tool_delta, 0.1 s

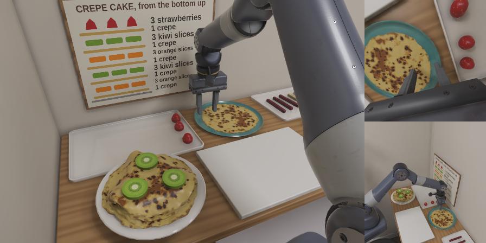R 80 387 689, 3 100 1, -96 3 -26, 42. Base. Camera 437, 0 53 85, 100 1 0

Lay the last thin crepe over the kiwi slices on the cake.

R500500500500500500500 B500500500
